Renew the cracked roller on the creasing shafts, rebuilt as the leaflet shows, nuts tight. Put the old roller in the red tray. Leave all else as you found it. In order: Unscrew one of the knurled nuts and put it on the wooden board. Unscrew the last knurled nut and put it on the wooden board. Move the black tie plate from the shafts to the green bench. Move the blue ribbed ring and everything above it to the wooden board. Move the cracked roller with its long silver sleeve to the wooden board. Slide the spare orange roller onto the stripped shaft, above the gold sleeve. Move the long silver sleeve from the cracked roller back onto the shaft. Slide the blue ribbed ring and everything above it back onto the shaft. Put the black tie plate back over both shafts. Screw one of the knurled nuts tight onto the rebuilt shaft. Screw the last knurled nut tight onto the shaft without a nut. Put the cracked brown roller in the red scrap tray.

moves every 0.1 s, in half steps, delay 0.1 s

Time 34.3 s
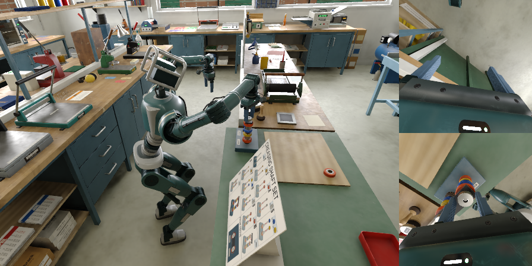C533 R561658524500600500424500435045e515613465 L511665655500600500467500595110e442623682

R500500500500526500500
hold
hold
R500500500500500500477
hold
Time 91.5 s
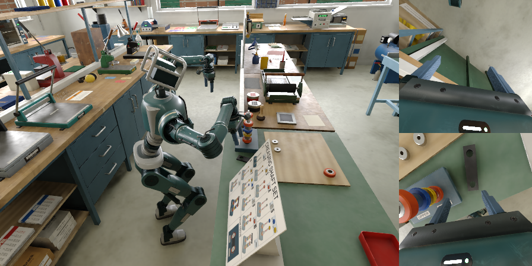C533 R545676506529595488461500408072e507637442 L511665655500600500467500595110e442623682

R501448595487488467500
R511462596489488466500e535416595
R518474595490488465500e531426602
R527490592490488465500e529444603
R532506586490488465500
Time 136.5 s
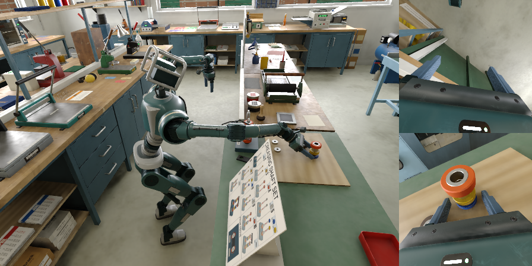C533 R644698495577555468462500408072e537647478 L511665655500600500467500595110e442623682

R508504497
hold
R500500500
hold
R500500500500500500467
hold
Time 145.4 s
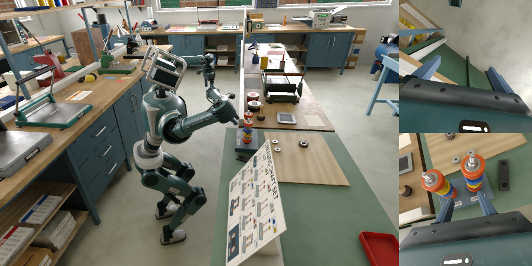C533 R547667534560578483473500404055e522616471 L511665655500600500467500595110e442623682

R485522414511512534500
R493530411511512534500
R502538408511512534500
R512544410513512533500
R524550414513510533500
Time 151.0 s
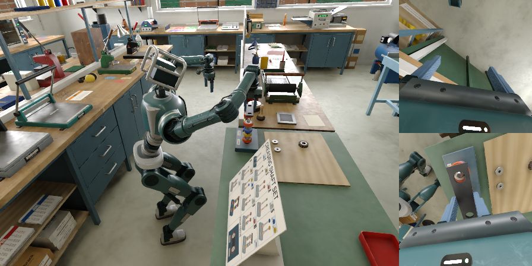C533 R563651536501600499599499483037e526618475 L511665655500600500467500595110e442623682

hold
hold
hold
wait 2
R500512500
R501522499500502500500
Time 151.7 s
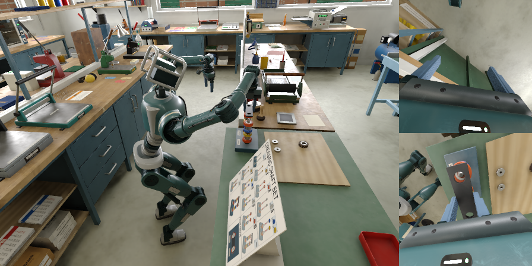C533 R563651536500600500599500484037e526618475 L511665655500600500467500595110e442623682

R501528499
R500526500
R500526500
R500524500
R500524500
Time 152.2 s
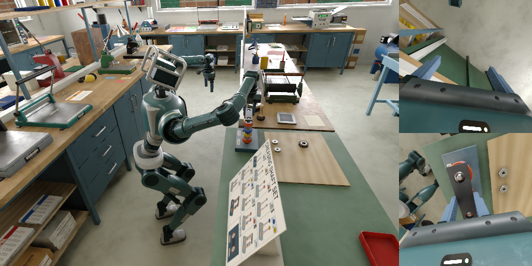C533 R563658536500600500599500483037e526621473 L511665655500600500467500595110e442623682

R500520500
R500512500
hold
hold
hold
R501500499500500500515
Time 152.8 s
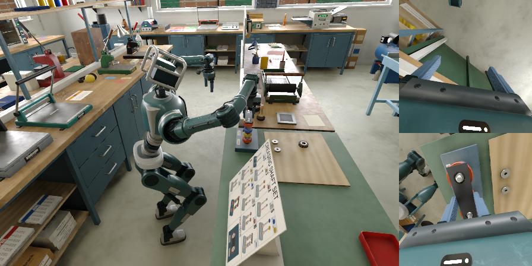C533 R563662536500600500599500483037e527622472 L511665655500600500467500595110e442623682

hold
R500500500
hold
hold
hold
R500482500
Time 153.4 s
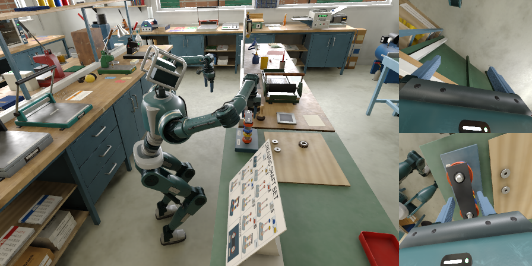C533 R563662536500600500599500483052e527622472 L511665655500600500467500595110e442623682

R501466501
R508456503500498500500
R520458506500494500500
R549476507500486500500
R576500509500478500500e521498550
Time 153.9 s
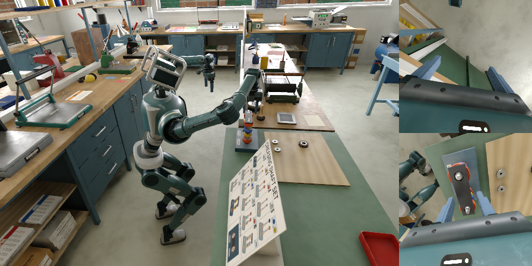C533 R565654537500600500599500485052e527620475 L511665655500600500467500595110e442623682

R592526505500470500500
R592544496499466499500
R583562485499464499500
R574574478500464497500
R564582470501464499500
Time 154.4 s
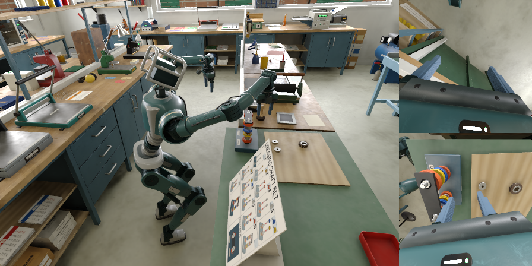C533 R586661537499600500599501511052e533624487 L511665656500600500467500595110e442623682

R555586468500464500500
R547588468499466499500
R540582472500468497500
R528560477501476499500
R517536486500484500500
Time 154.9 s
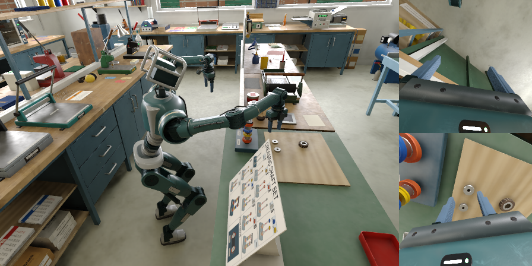C533 R600683529500600500591500542052e538636488 L511665655500600500467500595110e442623682

R506516494500492500500
hold
hold
hold
hold
hold
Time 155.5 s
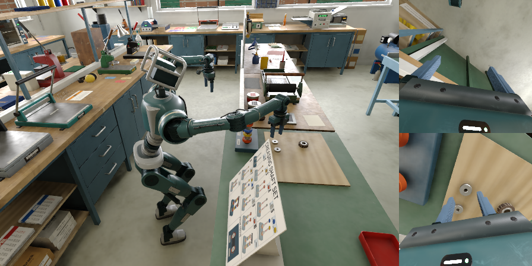C533 R602687527500600500587500549052e539638487 L511665655500600500467500595110e442623682

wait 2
R501516501
R501532501
R500548500
R500550500
R500542500
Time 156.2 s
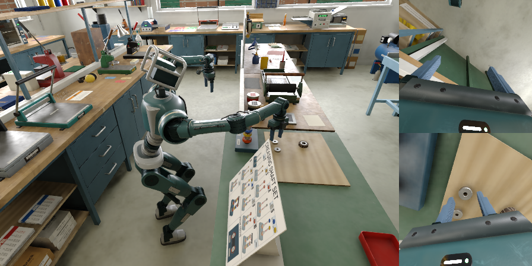C533 R602695527500600500587500549052e539641487 L511665655500600500467500595110e442623682

R501530501
R500516500
hold
hold
R500498500499500499470
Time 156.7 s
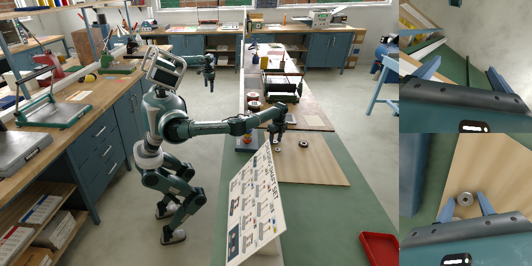C533 R602700527500600500587500549052e539644486 L511665655500600500467500595110e442623682

hold
hold
hold
hold
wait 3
R500482500
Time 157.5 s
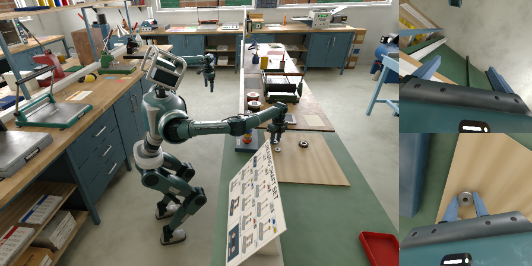C533 R602700527500600499587500549034e539644486 L511665655500600500467500595110e442623682

R497464503500494500500e496476504
R487446513500472500500
R476436521500448500500
R462426532500426500500
R452420539500412500500
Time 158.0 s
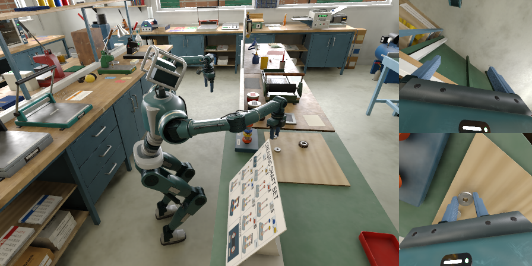C533 R600690530500600500576500565034e538638486 L511665655500600500467500595110e442623682

R446416545499406501500
R446416545499406501500
R445416544499410501500
R443416539500416500500
R439416532500424500500
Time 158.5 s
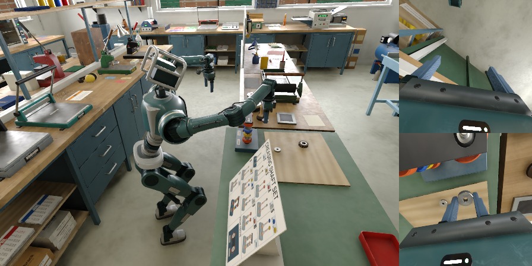C533 R586668541500600500504500600034e536630488 L511665655500600500467500595110e442623682

R436418527500434500500e483460506
R433422521499446501500e477452503
R435428514499458501500e475450500
R449444508501470501500e479464499
R465464504501480501500
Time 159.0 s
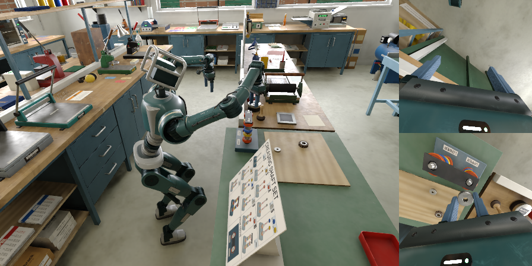C533 R569647547501600500450501587034e531618489 L511665656500600500467500595110e442623682

R482482501499490501500
hold
R500500500500500500500
hold
hold
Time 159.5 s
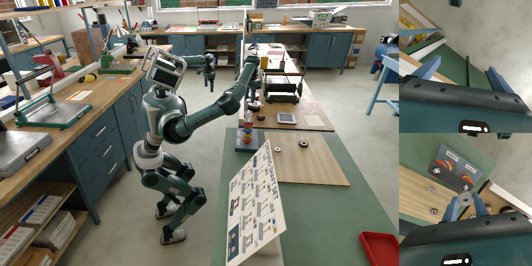C533 R565642548500600500442500582034e529616489 L511665655500600500467500595110e442623682

hold
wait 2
R500514500
R501532501
R503544500
R503546500
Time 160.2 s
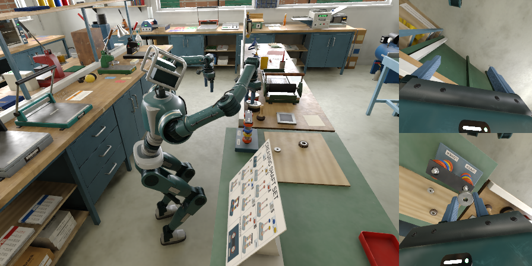C533 R565646548500600500442500582034e530617487 L511665655500600500467500595110e442623682

R500540500
R500532500
R500522500
R500516500
R500514500
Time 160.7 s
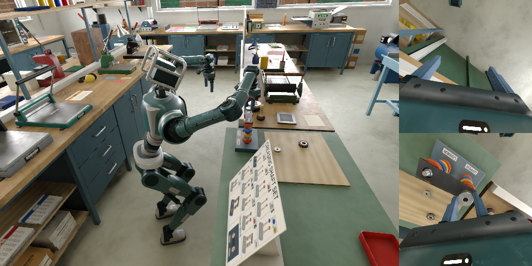C533 R565655548500600500442500582034e531622485 L511665655500600500467500595110e442623682

R500512500
hold
hold
R503504500500546500500
R503504500500592500500e493486499
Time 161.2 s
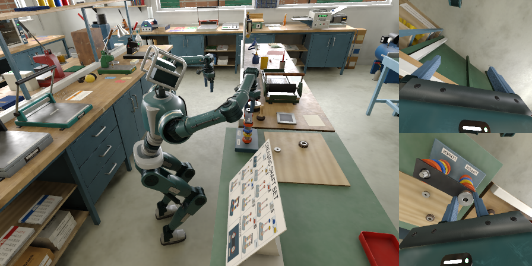C533 R565657548500600500442500582034e532623484 L511665655500600500467500595110e442623682

R503504500500612500500
R501504501500614500500
R501504501500616500500e489482500
R501504501500616500500
R501504501500614500500
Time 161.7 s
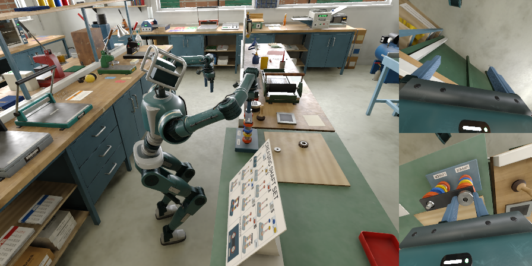C533 R565657548500600500531500595034e530619484 L511665655500600500467500595110e442623682

R501504501501614499500e489482500
R501504501501614499500
R501504501501614499500
R501504501501614499500e486480503
R501504501501616499500
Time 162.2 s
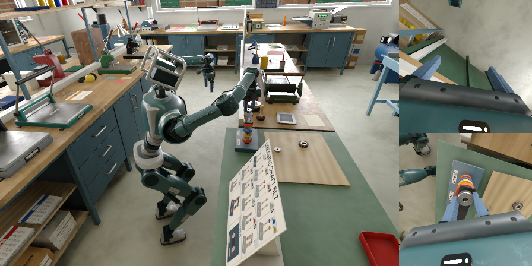C533 R565657548500600500597500523034e527614484 L511665655500600500467500595110e442623682

R501504501501616499500
R501504501500614500500e486478506
R501504501500614500500
R501504501500616500500
R503504500500616500500
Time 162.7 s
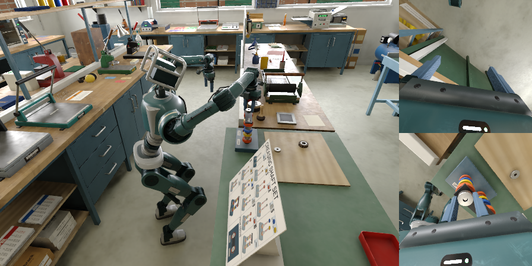C533 R565657548500600500569500428034e523609486 L510665655500600500468500595110e442623682

R503504500500614500500e491490506
R503504500500614500500
R503504500500614500500e500498500
R503504500500616500500e506506497
R503504500500616500500
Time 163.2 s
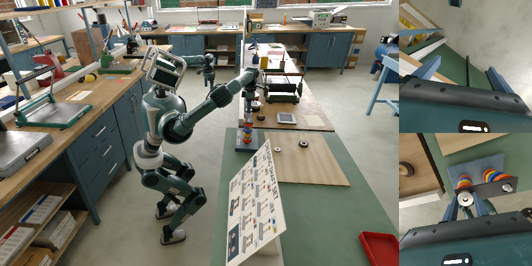C533 R565657548500600500474500403034e521606487 L510665656500600500467500595110e442623682

R503504500500614500500e500502500
R503504500500614500500
R503504500500616500500
R503504500500608500500
R503504500500568500500
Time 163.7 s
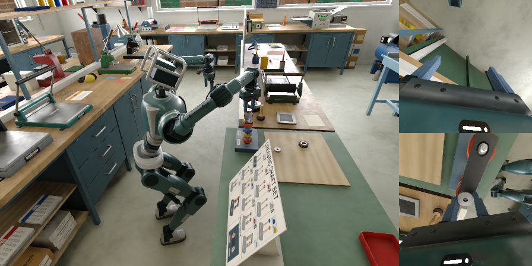C533 R565657548500600500404500473034e520605488 L510665655500600500467500595110e442623682

R503504500500528500500
hold
hold
R503504500500500500511
hold
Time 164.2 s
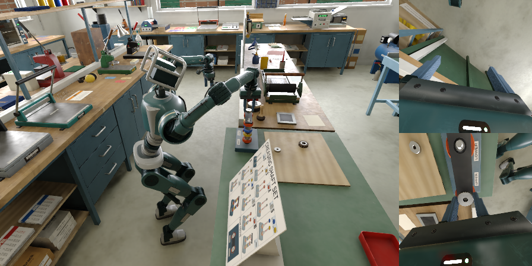C533 R565658548500600500400500504034e519603489 L510665655500600500467500595110e442623682

hold
hold
R499500501501492499500
R500500500500454500500
R500498500500412500500
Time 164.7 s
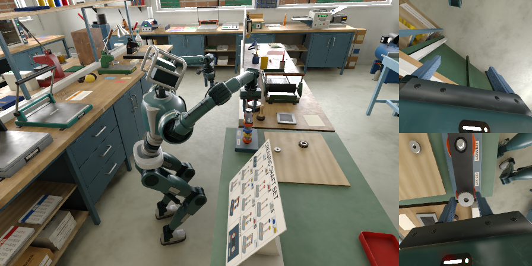C533 R565658548500600500400500502045e519603488 L511665655500600500467500595110e442623682

R501500499500392500500
R500500500500388500500
R500500500500388500500
R500500500499388499500
R500500500499388499500
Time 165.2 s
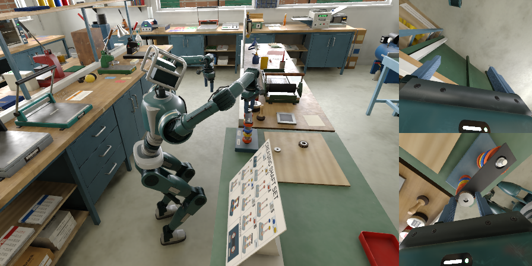C533 R565658548500600500438500422045e524609486 L511665655500600500467500595110e442623682

R500500500500386500500e511516494
R500500500500386500500
R500498500500388500500
R500500500500388500500
R500500500500388500500
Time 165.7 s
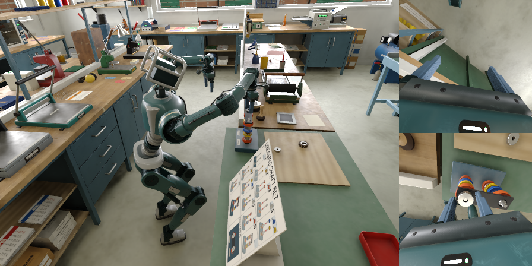C533 R565658548500600500535500406045e527615484 L511665655500600500467500595110e442623682

R500500500500386500500e507514499
R500500500500386500500
R499498501500388500500
R500500500500388500500
R500500500500386500500e508514500
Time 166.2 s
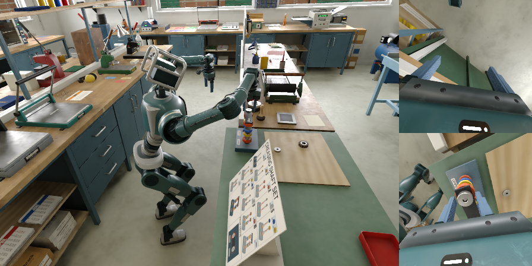C533 R565657548500600500598500481045e530619484 L511665655500600500467500595110e442623682

R500500500500388500500
R500498500500388500500
R500500500500388500500
R501500499499386499500e504510501
R500500500499386499500e497494500
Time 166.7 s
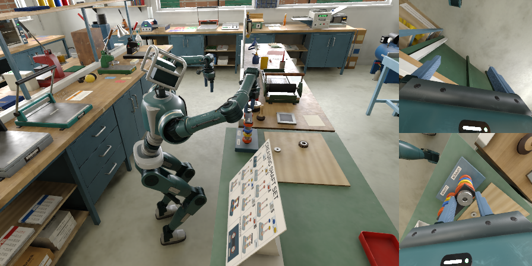C533 R565657548500600500567500574045e532624484 L511665655500600500467500595110e442623682

R500498500500388500500
R499498501500394500500e501502501
R500502500500432500500
R500500500
hold
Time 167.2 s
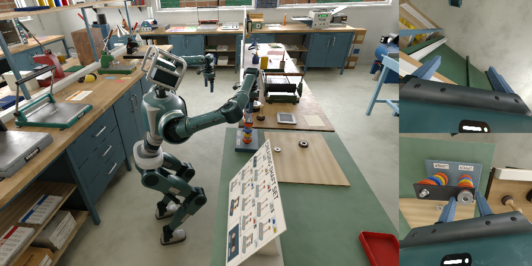C533 R565657548500600500484500599045e532624484 L511665655500600500467500595110e442623682

hold
R500500500500500500477
hold
hold
hold
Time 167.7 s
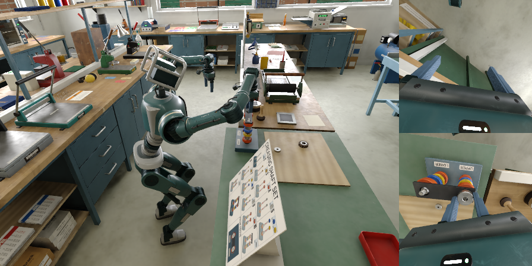C533 R565657548500600500482500598034e532624484 L511665655500600500467500595110e442623682

hold
hold
R500500500500526500500
R500500500500570500500
R500500500500602500500
R500500500500612500500e492482500
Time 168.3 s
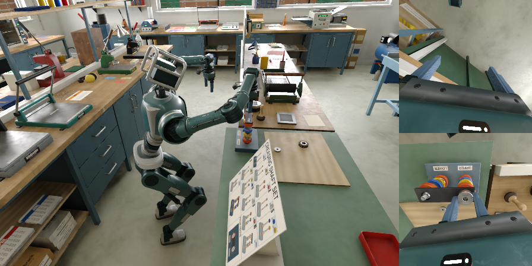C533 R565657548500600500505500600034e532624484 L511665655500600500467500595110e442623682

R500500500500614500500
R500500503500616500500
R500500503501616501500e490482501
R500500503501616501500
R501500501500616500500
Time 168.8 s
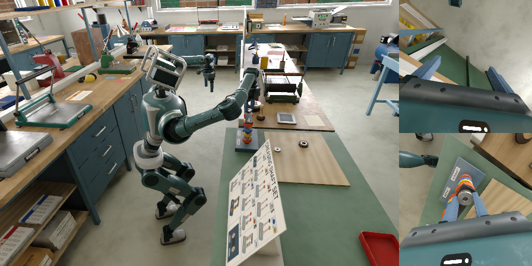C533 R565657548500600500588500547034e530619484 L511665655500600500467500595110e442623682

R501500501500616500500
R503500503500614500500e487478504
R503500503501614499500
R503500503501616499500
R503500503501616499500
